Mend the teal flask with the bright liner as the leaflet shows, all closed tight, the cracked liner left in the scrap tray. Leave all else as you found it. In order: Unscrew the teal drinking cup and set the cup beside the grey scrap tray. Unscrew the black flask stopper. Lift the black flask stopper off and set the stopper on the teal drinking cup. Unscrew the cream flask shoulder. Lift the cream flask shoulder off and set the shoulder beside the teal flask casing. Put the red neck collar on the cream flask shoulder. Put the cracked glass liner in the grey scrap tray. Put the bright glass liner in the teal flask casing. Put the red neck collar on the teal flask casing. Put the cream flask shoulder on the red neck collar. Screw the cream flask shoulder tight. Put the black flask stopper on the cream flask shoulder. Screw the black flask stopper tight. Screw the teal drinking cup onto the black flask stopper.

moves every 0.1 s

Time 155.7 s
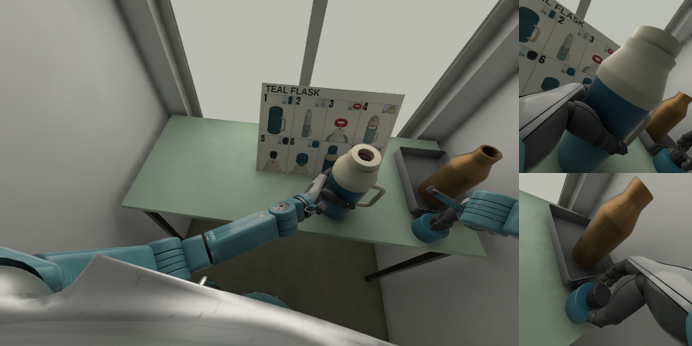C556 R629640306500600501589500546058t515511625i523583625m506584625e630548241 L563633325595531498498501400096t516498626i522383614m505385622e453608269

Rt500507500i500495500m500496500
Rt500497500i500502500m500501500
hold
Rt500504500i500495500m500495500
Rt500511500i500488500m500489500
Rt500512500i500488500m500488500
Rt500511500i500489500m500489500
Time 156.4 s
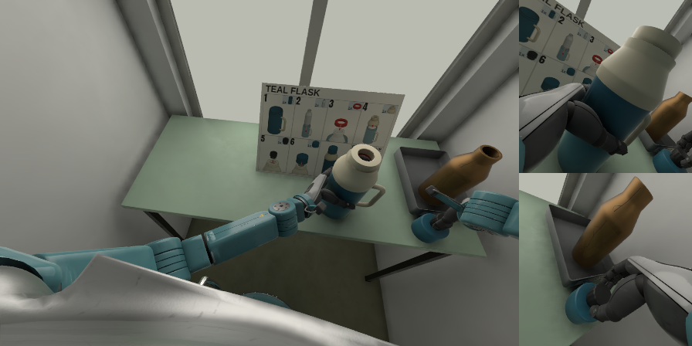C556 R629640306500600501589500546039t515520625i523574625m506574625e630548241 L563633325595531498498501400096t516498626i522383614m505385622e453608269

Rt500504499i500497499m500498499
Rt502521494i499490497m500492496
Rt504538485i498482494m499484493
Rt505544480i497477493m499480492
R500494501499497500500
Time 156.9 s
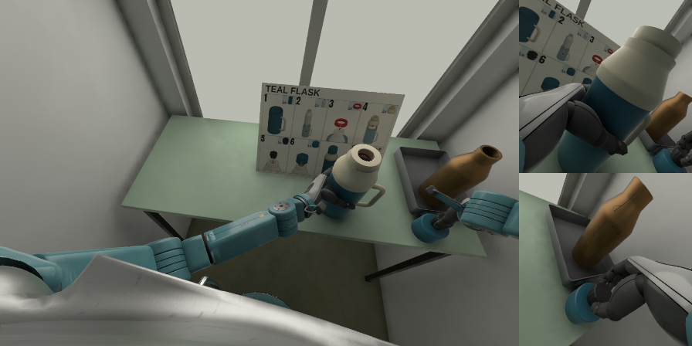C556 R629640306500600501589500546033t515524624i524572625m506571624e630548241 L563633325595531498498501400096t516498626i522383614m505385622e453608269

R500483501499493500500t505543480i497474492m500477491
R500469501500483500500
R500457500500471500500t505542481e511477462
R500450500500462500500t504540483i496476493m499479492e510480451
R500448500500460501500t504535486i497480494m499482493
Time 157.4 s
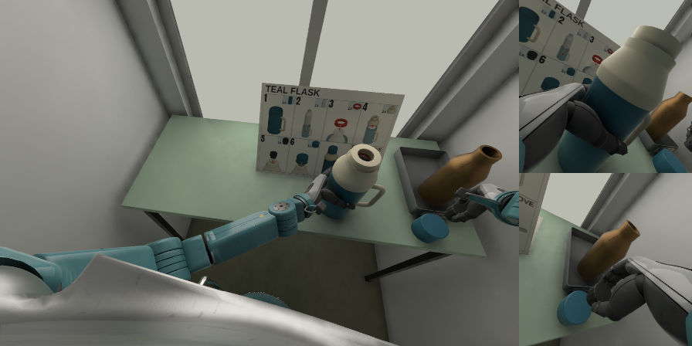C556 R628623306500600500565500576033t515524624i525571625m507571625e634540227 L563634325595531498498501400096t516498626i522383614m505385622e454608269

R501449500499461501500t503529490i497483496m499485496
R501451501499463500500t502526491i498485496m499487496
R500453501500464500500t502525492
R500453501500464501500t502523493m500488496
R500452501500464501500t503530490i497482495m500485494
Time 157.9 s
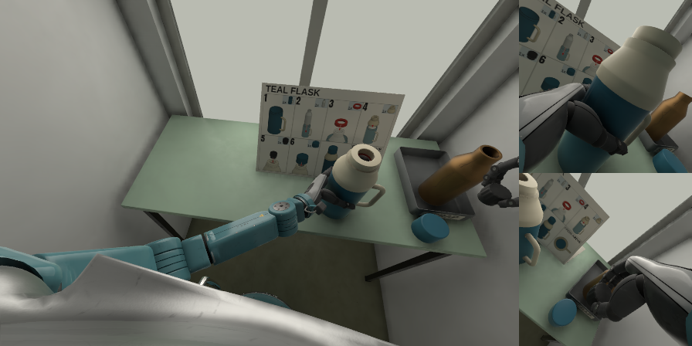C556 R629597306501600499503501600033t515523624i524572625m506571625e634536211 L563633325595531498498501400096t516498626i522383614m505385622e453608269

R494451504500462501500t504534487i497480494m500483493
R485451506500459501500t504537486i497479494m500482493
R472458510499457501500t504538485
R461468514499457500500m500482493
R453481517499458500500e494484546
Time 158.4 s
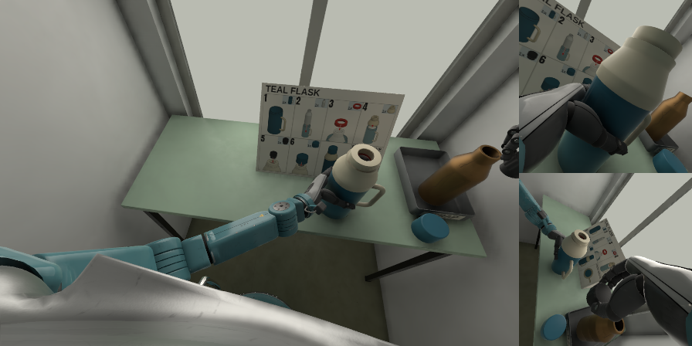C556 R618574310501600500435500576033t515523624i524571625m506570625e634530223 L563633325595531498498501400096t516498626i522383614m505385622e453608269

R449492518499458501500e492486550
R447499518499458501500t504536486m499483494e487489553
R447501518499458500500e481493555
R448500518500458500500e476497556
R448500518500459500500e469497559
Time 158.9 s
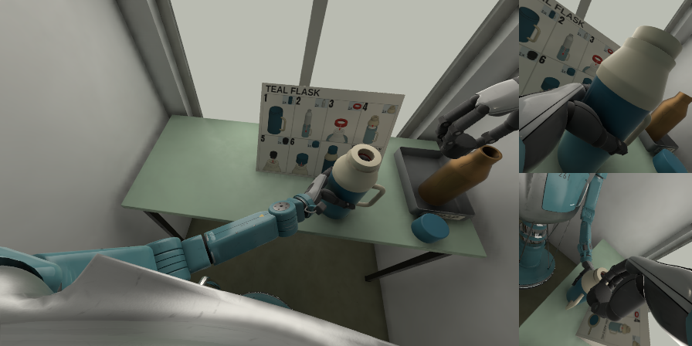C556 R591572319500600500400500510033t515523624i524571625m505570625e626525251 L563634325595531498498501400096t516498626i522383614m505385622e454608269

R448502518500459500500e462499559
R448503518500459500500t504535487i497480494m501484494e455501557
R452511516500459500500e451507552
R457522514500460500500e448512546
R471528510500469500500e458514533
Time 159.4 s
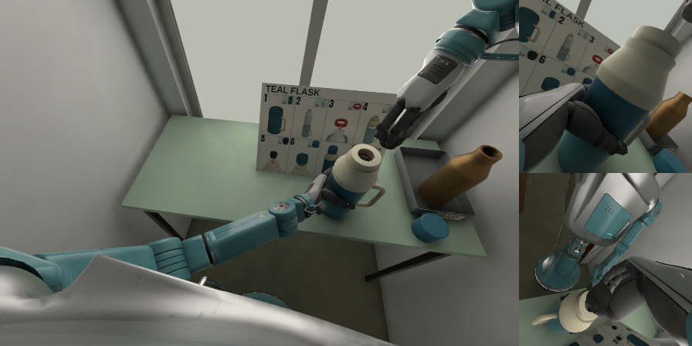C556 R565577327500600500421500439033t515523624i524571625m506570625e602528278 L563633325595531498498501400096t516498626i522383614m505385622e454608269

R487528505500480500500e475513517
R498520501500491500500
R501509500500497500500
hold
R500500501
